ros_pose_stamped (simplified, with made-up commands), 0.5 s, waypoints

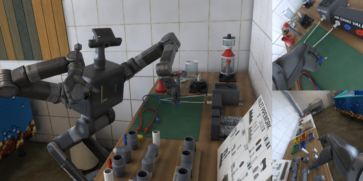R 365 -413 305, 87 -10 -49, -16 -99 -7, 96, tips 15 -12 123, 21 106 124, 4 106 125, -13 107 122, -28 104 102. L 435 174 69, 9 -15 -98, 11 -98 16, 8, tips 15 -33 125, 23 -57 125, 6 -56 125, -10 -43 56, -22 -42 51. Base. Camera 1102 -1052 669, -57 75 -35, 81 58 -7
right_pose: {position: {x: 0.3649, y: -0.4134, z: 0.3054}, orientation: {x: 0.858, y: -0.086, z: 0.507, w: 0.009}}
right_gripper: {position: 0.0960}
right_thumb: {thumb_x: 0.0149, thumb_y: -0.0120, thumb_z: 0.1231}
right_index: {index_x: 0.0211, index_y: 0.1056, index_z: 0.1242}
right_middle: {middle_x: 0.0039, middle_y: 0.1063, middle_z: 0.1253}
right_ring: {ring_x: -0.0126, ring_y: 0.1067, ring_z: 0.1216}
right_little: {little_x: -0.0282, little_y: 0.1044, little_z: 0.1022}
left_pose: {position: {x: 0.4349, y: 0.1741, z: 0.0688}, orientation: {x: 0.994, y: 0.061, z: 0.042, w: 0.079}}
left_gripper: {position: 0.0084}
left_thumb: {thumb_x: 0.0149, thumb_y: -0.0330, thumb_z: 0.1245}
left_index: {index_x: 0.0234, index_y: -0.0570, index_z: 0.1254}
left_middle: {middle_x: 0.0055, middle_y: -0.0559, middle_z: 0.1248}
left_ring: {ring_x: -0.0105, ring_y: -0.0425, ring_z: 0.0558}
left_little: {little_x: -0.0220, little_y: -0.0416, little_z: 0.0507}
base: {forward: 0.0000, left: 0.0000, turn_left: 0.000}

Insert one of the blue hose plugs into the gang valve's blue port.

right_pose: {position: {x: 0.3646, y: -0.4134, z: 0.3056}, orientation: {x: 0.857, y: -0.086, z: 0.507, w: 0.009}}
left_pose: {position: {x: 0.4479, y: 0.2135, z: 0.0658}, orientation: {x: 0.970, y: 0.215, z: 0.029, w: 0.109}}
left_gripper: {position: 0.0001}
left_thumb: {thumb_x: 0.0180, thumb_y: -0.0607, thumb_z: 0.1134}
left_index: {index_x: 0.0209, index_y: -0.0434, index_z: 0.1200}
left_middle: {middle_x: 0.0054, middle_y: -0.0457, middle_z: 0.1189}
left_ring: {ring_x: -0.0107, ring_y: -0.0428, ring_z: 0.0557}
left_little: {little_x: -0.0216, little_y: -0.0416, little_z: 0.0505}
base: {forward: 0.0001, left: 0.0000, turn_left: 0.000}
